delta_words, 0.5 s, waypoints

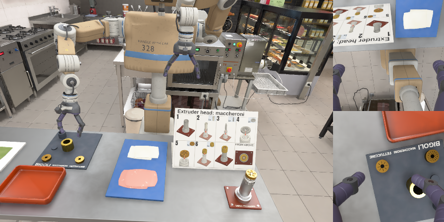R -404 587 720, -7 96 -27, -97 0 25, 69, tips 0 -43 146, 0 42 146. L 87 330 841, 0 100 0, -100 0 3, 126, tips 0 75 146, 0 -74 147. Base. Camera 766, 3 53 85, 100 -6 0

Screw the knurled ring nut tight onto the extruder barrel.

R left 76 down 91 away 76 tipaway 15 cw 3 tipright 4 open 1i500501500 L right 0 B500500500
